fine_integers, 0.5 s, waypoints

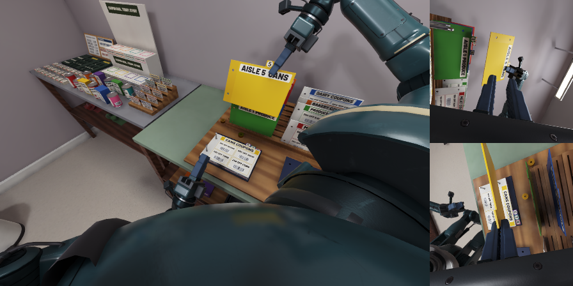R 365 -461 324, 18 43 -89, 39 -86 -34, 2. L 332 -176 130, 38 -80 47, -20 42 88, 18. Base. Head -35 49. Camera 93 -45 515, 54 -38 -75, -58 -81 0
36503,-46140,32352,-26693,-4910,-3677,177,33195,-17557,13011,10662,2368,3953,1751,0,0,0,-6188,8516

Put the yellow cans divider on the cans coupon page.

33515,-37866,25517,-22798,-3193,-1984,0,33304,-17142,13615,10295,2244,4012,1751,3,7,0,-6181,8514
